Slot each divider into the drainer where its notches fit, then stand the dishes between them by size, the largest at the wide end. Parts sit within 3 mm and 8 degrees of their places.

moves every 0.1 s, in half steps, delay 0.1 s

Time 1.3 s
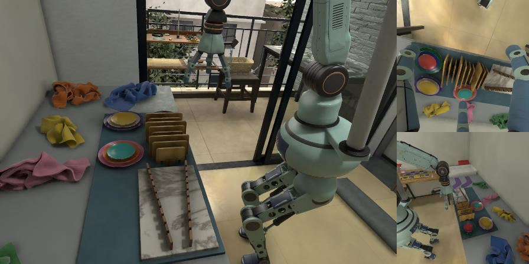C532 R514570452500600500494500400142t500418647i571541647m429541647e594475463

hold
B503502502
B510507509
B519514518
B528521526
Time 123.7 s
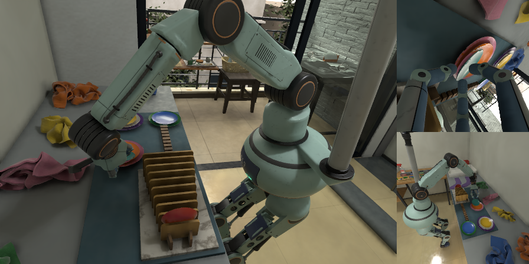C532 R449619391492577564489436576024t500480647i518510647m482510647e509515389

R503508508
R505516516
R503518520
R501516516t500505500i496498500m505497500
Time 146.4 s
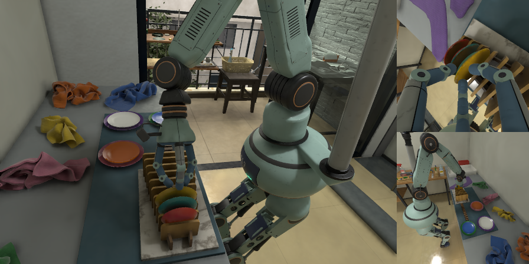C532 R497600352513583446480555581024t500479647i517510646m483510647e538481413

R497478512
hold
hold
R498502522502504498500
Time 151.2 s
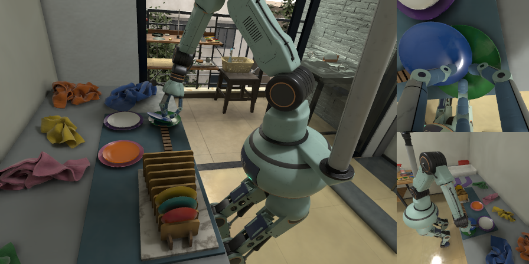C532 R477627483480594473557534575023t500480647i517510647m483510647e523496462

R502476500
R500484500
hold
hold
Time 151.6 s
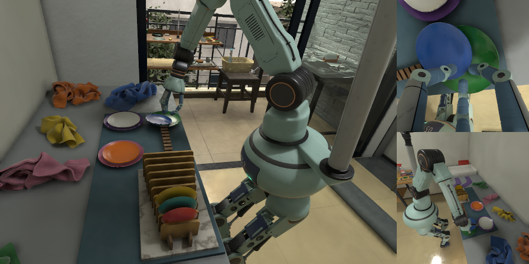C532 R477622483480594473557534575024t500480647i517510647m483510647e525494461

R500500500
R500498498502500498500
R491492487513500491500
R480488474523500482500
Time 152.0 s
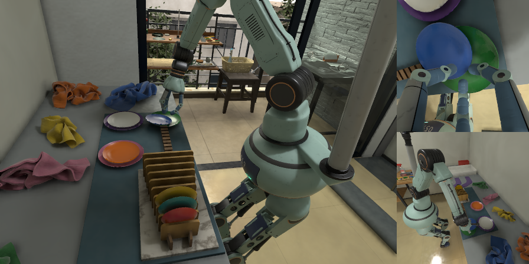C532 R477622483480594473557533575024t500480647i517510647m483510647e525494460

R474484468528500476500
R474486470530500476500
R476486472530500476500
R478488472530500476500
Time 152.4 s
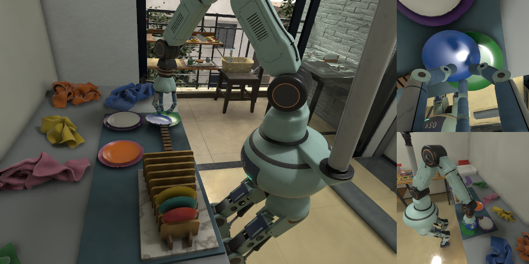C532 R472619477498600495561505579024t500480647i517510647m483510647e523491449

R478490472530500476500
R476492470530500476500
R470492466530500476500
R469492462532500476500
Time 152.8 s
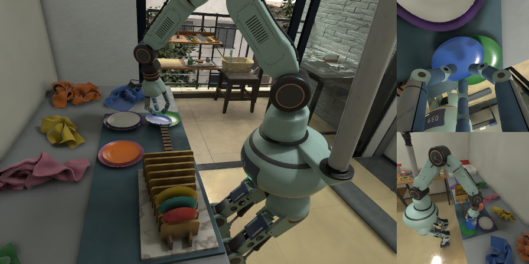C532 R467617471516597518559476578024t500480647i517510647m483510647e517494441

R469496462532500476500
R471500464530498476500
R474502468530500476500
R476508470530500478500
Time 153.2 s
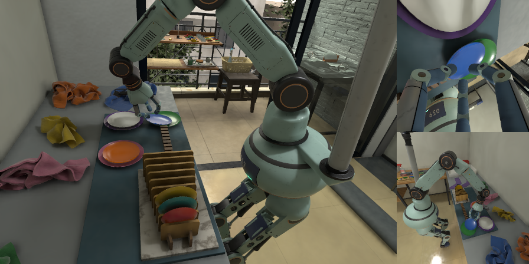C532 R461616463532586539551449569024t500480647i517510647m483510647e508502432

R484522479519500483500
R493534489511500491500
R498524498
R500508500
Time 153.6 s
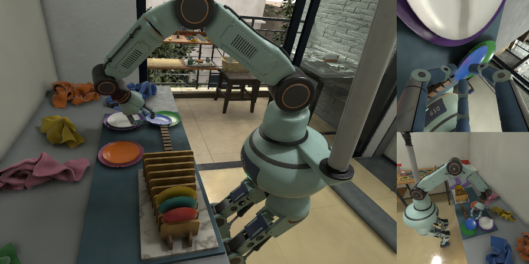C532 R459620460541576550545435561024t500480647i517510647m483510647e499514427

hold
hold
R508508503500500502500
R516516505502500502500
R515518509
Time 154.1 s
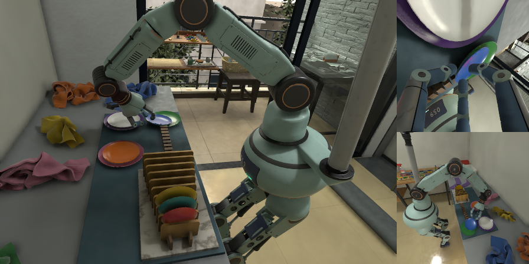C532 R459621460540576550546436561024t500480647i517510647m483510647e499514427

R511516511t500505500i495497499m505497499
R507510509
R502506504t500505500i495497500m505497500
Rt500505500i496498500m504497500
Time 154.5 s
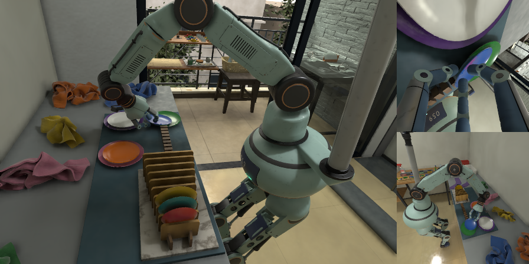C532 R462625462540576551546435561016t500484647i514508647m486509646e498515428

Rt500505500i496498500m504497500
Rt500505500i495497500m505497500
Rt500501500m505497500
Ri495497500m505497500
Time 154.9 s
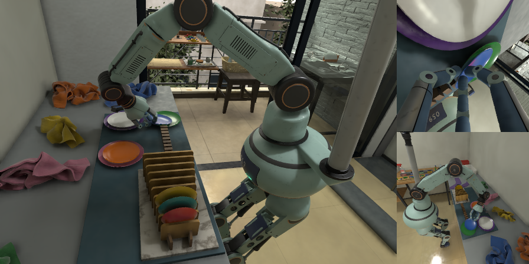C532 R462625462540576551546435561008t500488647i510506647m490506647e498515428

Rt500503499i498498499m502498499
Rt500510496i491494494m509494494
Rt500516492i484490488m516490488
Rt500519489i479488484m521487484
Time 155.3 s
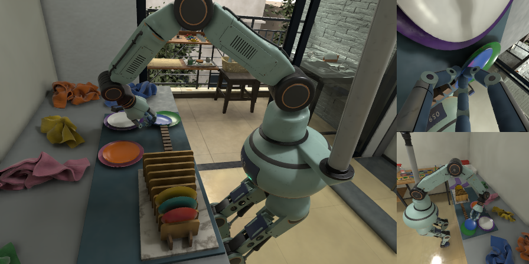C532 R462625462540576551546435561001t500489647i506504647m494504647e498515428

hold
Ri480488485
Rt500518490
hold
R500496500
R500480500
